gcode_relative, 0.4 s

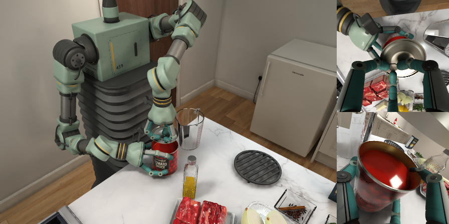R 466 -134 67, 69 69 -25, 71 -71 -1, 101, tips 0 -82 145, 37 30 148, -33 33 148. L 456 -141 168, 0 0 -100, -41 91 0, 18, tips 0 18 132, 13 -9 134, -15 -8 134. Camera 946 -629 764, -56 60 -57, 72 69 0

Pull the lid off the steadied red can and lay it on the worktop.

T1 G91 G1 X0.0 Y0.0 Z0.0 A0.0 B0.0 C0.0 S86.5
T2 G91 G1 X40.0 Y49.8 Z6.1 A0.0 B0.0 C0.0 S2.9
